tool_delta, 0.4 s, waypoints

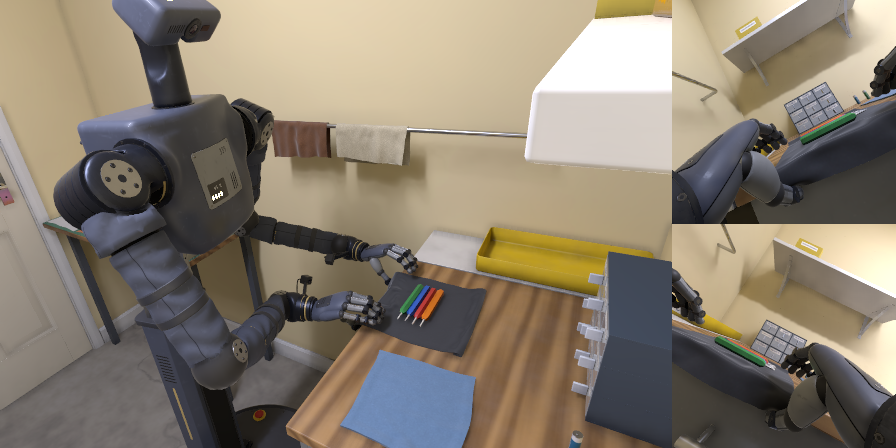R 32 632 758, 80 59 -14, 54 -80 -26, 65, tips 15 6 124, 21 87 125, 4 87 125, -13 88 122, -27 90 109. L 131 632 929, 59 58 -56, -53 80 28, 66, tips 15 -6 125, 21 -87 126, 4 -87 125, -13 -88 122, -27 -90 109. Base. Camera 768, -4 44 90, 100 8 0

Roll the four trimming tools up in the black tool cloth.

R507511472500500500501t500499500i500500500m500500500r500500500l500500500 L506489472500500500501t500500500i500500500m500500500r500500500l500500500 B500500500
